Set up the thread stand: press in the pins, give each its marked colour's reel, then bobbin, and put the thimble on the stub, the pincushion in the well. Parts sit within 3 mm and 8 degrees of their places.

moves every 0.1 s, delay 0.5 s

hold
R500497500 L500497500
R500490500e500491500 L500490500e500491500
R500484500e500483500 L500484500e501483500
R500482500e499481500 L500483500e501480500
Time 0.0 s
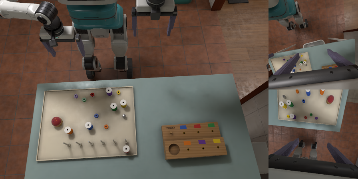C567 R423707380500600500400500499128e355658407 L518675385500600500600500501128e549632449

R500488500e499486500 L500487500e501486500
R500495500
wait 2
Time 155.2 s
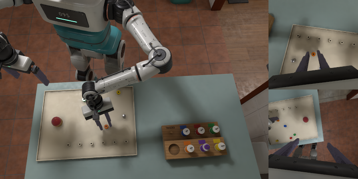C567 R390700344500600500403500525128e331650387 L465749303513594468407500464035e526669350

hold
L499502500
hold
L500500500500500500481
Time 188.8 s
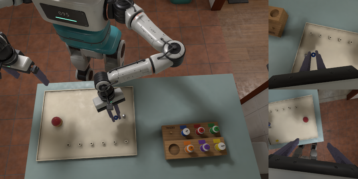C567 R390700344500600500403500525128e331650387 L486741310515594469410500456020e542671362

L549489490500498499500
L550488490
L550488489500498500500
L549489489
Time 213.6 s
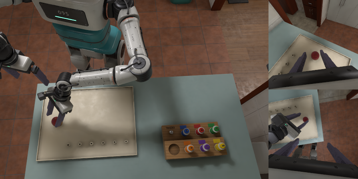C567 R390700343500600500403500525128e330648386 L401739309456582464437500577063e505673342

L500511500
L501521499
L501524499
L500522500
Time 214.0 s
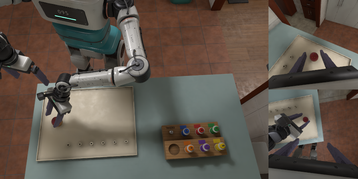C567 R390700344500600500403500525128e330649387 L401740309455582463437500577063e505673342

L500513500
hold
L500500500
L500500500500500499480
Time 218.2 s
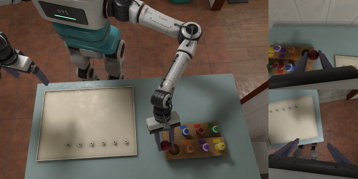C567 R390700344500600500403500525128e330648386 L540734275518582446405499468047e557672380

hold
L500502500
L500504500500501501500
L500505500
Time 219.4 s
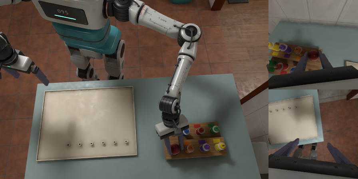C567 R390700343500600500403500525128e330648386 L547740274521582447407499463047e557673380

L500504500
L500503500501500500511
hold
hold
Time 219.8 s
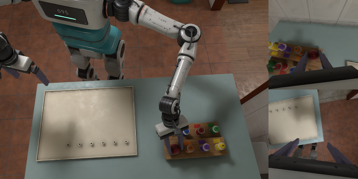C567 R390700344500600500403500525128e330648386 L547740274521582447407499463047e557673380

hold
L500501500
hold
hold
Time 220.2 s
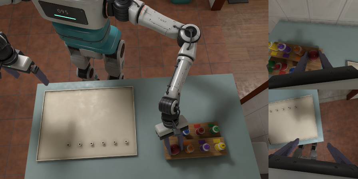C567 R390700344500600500403500525128e330648386 L547741274521582447407500463047e556673379

hold
L500491500
L500479500
L499466503
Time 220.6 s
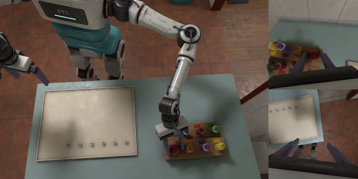C567 R390700344500600500403500525128e330648386 L547742274521583448407500463058e556673379

L497459507
L493459518
L489464528
L486472535
L485479537
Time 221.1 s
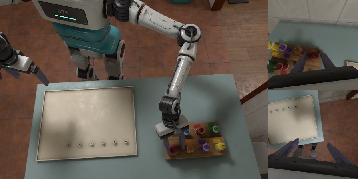C567 R390700343500600500403500525128e330648386 L547736274521583447407500463058e557672381

L488486530
L492491520
L496496509
hold
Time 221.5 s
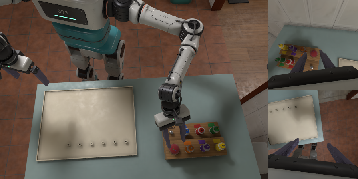C567 R390700344500600500403500525128e330648386 L543719283521582447407500463058e560671388

L500501500500500500500
hold
hold
R500497500 L499498500
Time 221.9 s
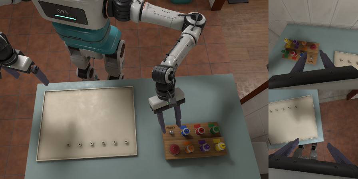C567 R390700344500600500403500525128e330648386 L539713295521582447407500463058e562671394

hold
R500499500
hold
hold
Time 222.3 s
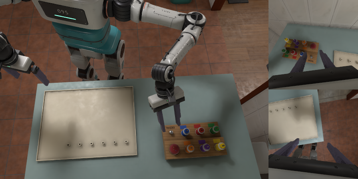C567 R390700344500600500403500525128e330648386 L539713295521582447407500463058e563671394

hold
hold
hold
hold
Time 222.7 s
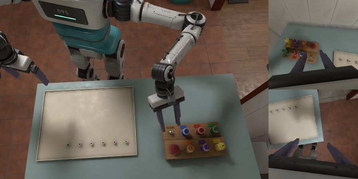C567 R390699344500600500403500525128e330648387 L538712295521582447407500463058e562671393

hold
hold
hold
hold
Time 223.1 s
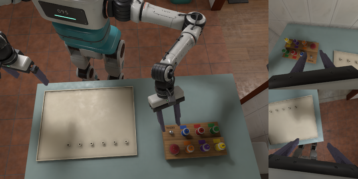C567 R390699344500600500403500525128e330648387 L538712295521582447407500463058e562671393

hold
hold
hold
hold
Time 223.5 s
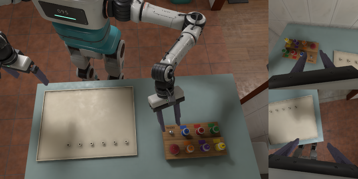C567 R390699344500600500403500525128e330648387 L538712295521582447407500463058e562671393

done
